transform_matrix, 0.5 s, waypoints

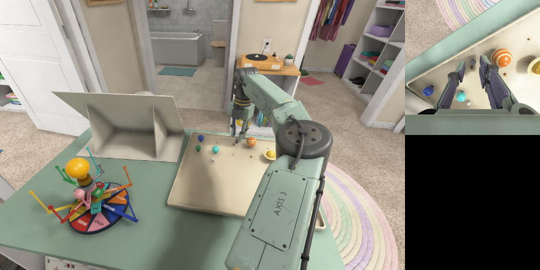R 862 -202 52, 0 0 -100, -68 -73 0, 30. Base. Camera 242 -6 532, 79 -6 -61, -7 -100 0
matrix: 0.731 -0.683 -0.002 0.862 -0.683 -0.731 0.004 -0.202 -0.004 -0.001 -1.000 0.052; gripper: 0.030
base: 0.000 0.000 0.000

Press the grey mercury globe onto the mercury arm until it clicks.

matrix: 0.730 -0.683 -0.002 0.863 -0.683 -0.730 0.004 -0.201 -0.004 -0.002 -1.000 0.027
